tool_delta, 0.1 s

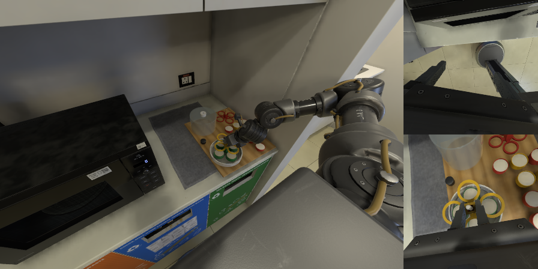R 131 547 488, -29 81 51, 87 0 49, 21. L -439 269 0, 0 100 0, 98 0 21, 110. Base. Head -32 46. Camera 1582, 0 72 69, 100 0 0

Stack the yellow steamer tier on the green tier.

R486500519500500500479 L500500500 B500500500
